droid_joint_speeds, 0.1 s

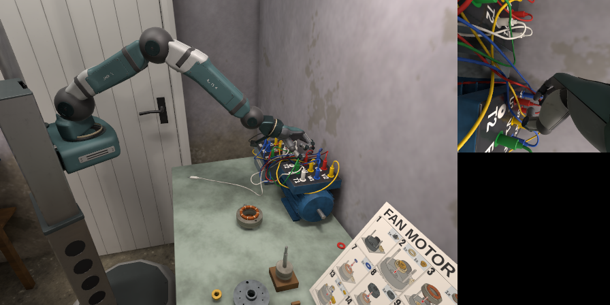R joints 44 54 81 -18 -59, 601 -543 194, 6 -77 -64, 100 0 8, 10, tips 18 30 107, 17 67 108, 6 44 74. Torso joints 754. Base. Camera -112 -967 657, 56 67 -49, 75 -66 -3

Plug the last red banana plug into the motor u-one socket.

[-0.11, -0.41, 0.43, -0.05, 0.01, 0.90, 0.000, 0.000, 0.000, 0.010, -0.007, -0.005, 0.000, 0.000, 0.000, 0.000, 0.000, 0.000, 0.00]
